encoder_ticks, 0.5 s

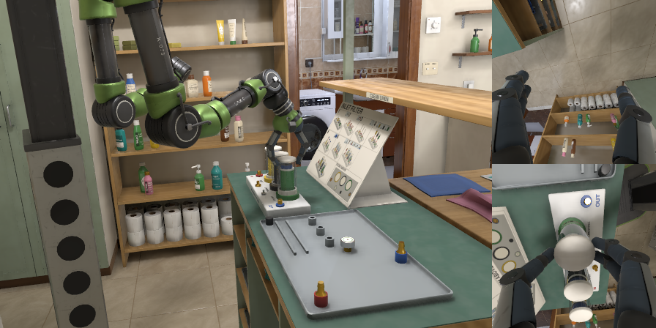R joints -21 4 103 -23 -77 -142, 512 -96 1010, -5 1 -100, -95 30 5, 52, tips 0 -35 145, 12 34 147, -12 34 147. L joints 32 -6 119 -41 -113 -83, 344 461 1051, 17 10 -98, -78 62 -7, 126, tips 0 75 145, 12 -74 147, -12 -74 147. Torso joints 806. Base. Camera -161 -1171 1345, 43 86 -26, 89 -46 -5
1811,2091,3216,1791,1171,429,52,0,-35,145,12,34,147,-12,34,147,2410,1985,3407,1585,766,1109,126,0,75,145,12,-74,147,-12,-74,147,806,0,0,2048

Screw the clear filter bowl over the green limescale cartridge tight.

1780,2181,3102,1609,830,1004,36,0,-25,143,12,27,146,-12,28,146,2410,1985,3407,1586,765,1108,126,0,75,145,12,-74,147,-12,-74,147,806,0,0,2048
